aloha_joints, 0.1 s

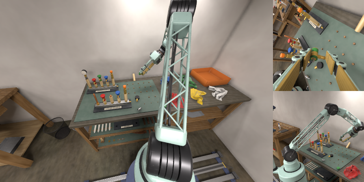R joints 57 49 81 38 83 -72, 619 -537 256, 30 67 -68, 8 -73 -68, 53. Torso joints 149. Base. Head -45 41. Camera 39 150 766, 53 -53 -66, -71 -70 0
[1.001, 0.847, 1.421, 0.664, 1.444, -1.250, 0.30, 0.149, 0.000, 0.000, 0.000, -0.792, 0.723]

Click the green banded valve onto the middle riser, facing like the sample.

[0.976, 0.804, 1.484, 0.676, 1.406, -1.083, 0.25, 0.149, 0.000, 0.000, 0.000, -0.791, 0.723]
